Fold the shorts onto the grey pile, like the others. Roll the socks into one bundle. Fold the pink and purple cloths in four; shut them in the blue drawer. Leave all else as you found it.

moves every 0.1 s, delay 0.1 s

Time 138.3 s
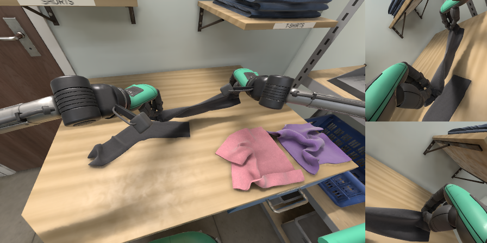C548 R549576360498588547496453588000t512548620i517557625m504557625r487551622l472552609e621535268 L482576325514595528458531415000t516451621i522442627m503448624r488452622l473450610e389544252 E488536

R481500498 L480500500
R465498497 L464499500500501500500
R451500495 L450500499499502500500
R444500494499500500500e468495543 L443500500499502500500
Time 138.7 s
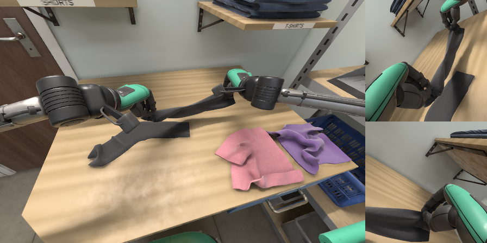C547 R539576359498588547496453588000t512548620i517557625m504557625r487551622l472552609e615533278 L472576325514595527457531415000t516451621i522442627m503448624r488452622l473450610e382542242 E488536

R444500494e463494542 L443500500500502500500
R448499494e460495538 L447500499500502501500
R452499495 L450499499499502501500
R456501494499500500500 L455500499499502501500
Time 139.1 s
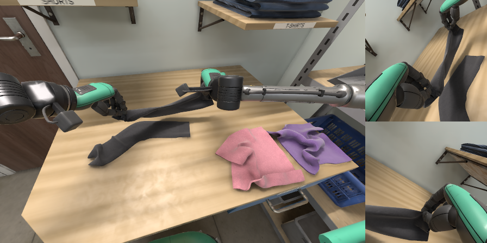C548 R520576357498589546496454589000t512548620i517557625m504557625r487551622l472552609e604532290 L453576324514595527454530416000t516451621i522442627m503449624r488452622l473450610e377539229 E488536

R460501495 L459500500499502500500
R465500496e468499518 L464501499499502500500
R469500496e470498515 L468501499499502500500
R475501497e476498511 L474501499500502501500
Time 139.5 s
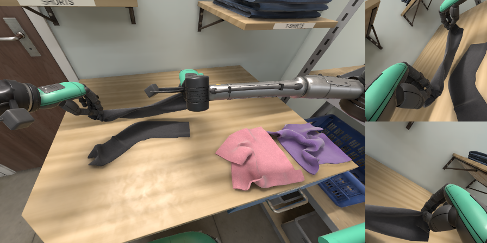C547 R503576355498589545496455589000t512548620i517557625m504557625r487551622l472552609e589532300 L436576324515596525452529417000t516451621i522442627m503449624r488452622l473450610e375538219 E488536

R479502497499500500500 L479501499499502501500
R485501498 L484501500499502501500
R490502498 L490502500
R495504499 L495505500499501501500
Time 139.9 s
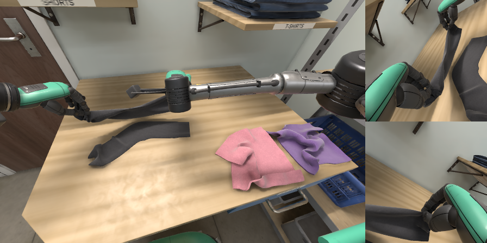C547 R494577353498590544496456590000t512548620i517557625m504557625r487551622l472552609e580532304 L426577323515596523449528418000t516451621i522442627m503449624r488452622l473450610e375537215 E488536

R499507500 L498507500499501501500
R501513500 L500513499498501501500
R501517499 L502516499498500501500
R501517497499500500500 L502517497498500502500
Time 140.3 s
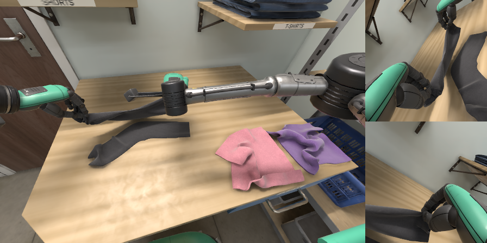C547 R493580353498590544496456590000t512548620i517557625m504557625r487551622l472552609e579533304 L425580323514597522448526419000t516451621i522442627m503449624r488452622l473450610e375538216 E488536

R502514495 L503514495498500502500
R504511491498500500500 L504512492498500502500
R505510488498500500500e504501499 L505510489498500501500
R506509487498500500500 L506509487498500501500
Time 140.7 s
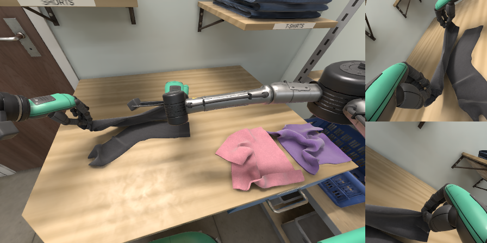C547 R494586351498590543496457590000t512548620i517557625m504557625r487551622l472552609e580537304 L426586321512597519448522418000t516451621i522442627m503449624r488452622l473450610e375539216 E488536

R506509487498500500500 L506509486497500501500
R506509488498500500500 L506510487497500502500
R506510488497500500500 L506510488
R506510489497500500500 L506510489498500501500
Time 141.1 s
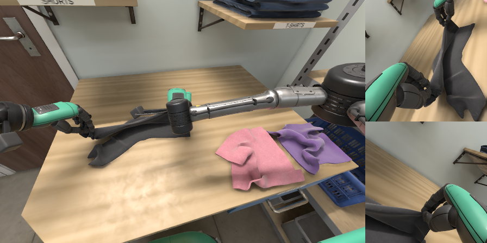C548 R496590346498591540496460591000t512548620i517557625m504557626r487551622l472552609e582537303 L428590316510598516447519417000t516451621i522442627m503449624r488452622l473450610e375538213 E488536

R505510489497500500500 L505510489498500501500
R505510489497500499500 L505510488498500501500
R505510489497500499500 L505510488498500501500
R505510488497500500500 L505510488498500501500
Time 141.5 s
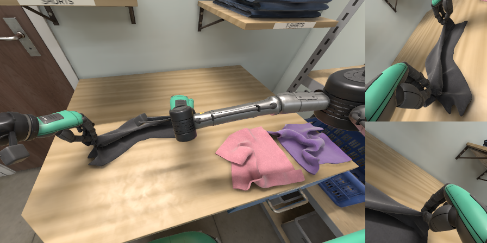C548 R498594342498593537496463593000t512548620i517557625m504557626r487551622l472552609e584539302 L430594311509599513447516417000t516451621i522442627m503449624r488452622l473450610e375539212 E488536

R506510489497500500500e504501498 L506510489
R506510488496500500500e504500498 L506510489498500501500
R505509489496500500500 L506509488
R505509489496500500500 L505509488498500501500
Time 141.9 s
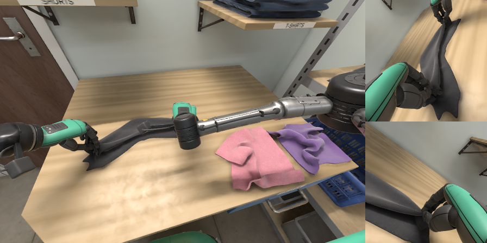C548 R500598337499595533496467594000t512548620i517557625m504557626r487551622l472552609e585540302 L433599307507599511447513416000t516451621i522442627m503449624r488452622l473450610e375539210 E488536

R505508489497500499500 L505508489
R504506491497500499500 L504506492499500501500
R503504495 L503504494
R501502498
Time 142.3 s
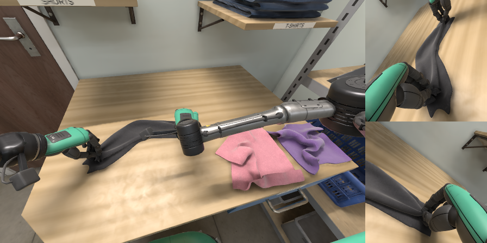C548 R502602332499596528495472596000t512548620i517557626m504557626r487551622l472552609e587541301 L434602303506599509447511416000t516451621i522442627m503449624r488452622l473450610e375539208 E488536

hold
hold
hold
R500500499498500500500 L500501498499501501500
R501501498496500500500 L499501496499502501500
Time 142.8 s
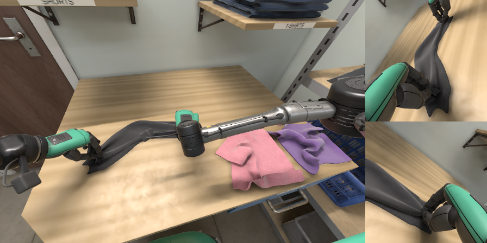C548 R503602332499596528495472596000t512548620i517557626m504557626r487551622l472552609e587541301 L435602302506599509447511416000t516451621i522442627m503449624r488452622l473450610e375539208 E488536

R501501498495500500500 L499502495499503500500
R501501498495500500500 L499502495500503500500
R501501498495500500500 L499502495
R501501498495500500500 L499502495499502501500
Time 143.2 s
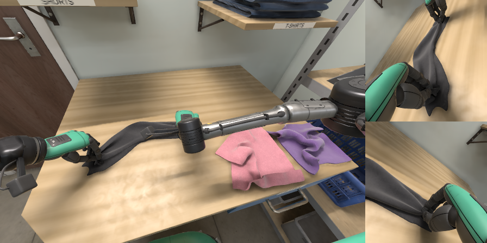C548 R503603331499598521495479598000t512548620i517557626m504557626r487551622l472552609e588541300 L435603300506600508443510418000t516451621i522442627m503449624r488452622l473450610e375538207 E488536

L499501496
hold
hold
hold
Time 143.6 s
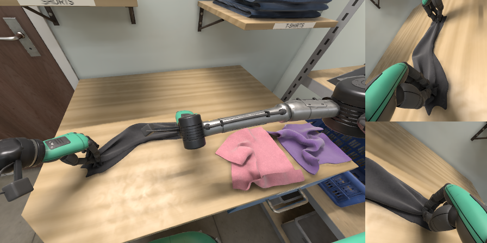C548 R503603330500598517495483598000t512549620i517557626m504557626r487551622l472552609e588541300 L434603299505600507442509419000t516451621i522442627m503449624r488452622l473450610e375538206 E488536

Rt507521489 Lt503478488i498523490
Rt506514494i503484494m501492497r500502500l500502500 L500499500t502485493i498518493m501504498r500498500l499498500
R500498500t504495501i503497498m500501499r500507500l500509501 L500498500t500504500i499506497m501495500r500490500l499493500
R500497500t503488503i502500499m500500499r500507500l501506500 L500497500t499511503i500503498m501495501r500493500l500494500
R500496500t502481504i501507500m500506499r500510500l500509500 L500496500t499519504i500497498m501490501r500493499l500488500
R500495500i501504500m500503500r500504500l500504500 L501495500t499515504i500500499m501494501r500496500l500494500
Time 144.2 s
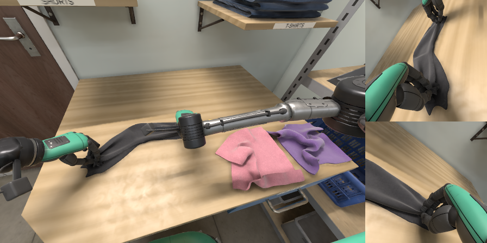C548 R503603330500598517495483598006t515537623i521558625m504559625r487559622l473560609e588541300 L434603299505600507442508419003t515461623i521443625m504443625r488444621l472442610e375538206 E488536

R500492500t500489501i500508500m500507500r500507500l500507500 L501493500t500512501i500493500m500492500r500492500l500492500
R500489500t500498500i500502500m500502500r500503500l500504500e501493500 L500490499t500502500i500498500m500498500r500496500l500497500
R500486500t500495500i500507500m500507500r500508500l500508500e501491500 L500486499t500505499i500493500m500494500r500492500l500492500
R500485499t500491500i500510500m500510500r500510500l500511500e501492500 L500484500t500509500i500489500m500490500r500490500l501491500
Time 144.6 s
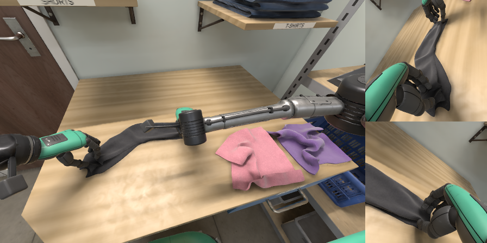C547 R503600330500598517495483598021t515528624i521565625m504564625r487564622l472566609e589540300 L434600299505600507442508419018t515470625i521438625m504437625r488438621l472435610e375538206 E488536

R500489499t500485500i500515500m500514500r500513500l500513500e501495500 L500489500t500515500i500485500m500486500r500489500l500487500
Rm500511500r500511500l500511500 Lt500513500i500487500m500487500r500488500l500488499
Rl500507500 Lr500490500l500491499
Lm500497500r500494500
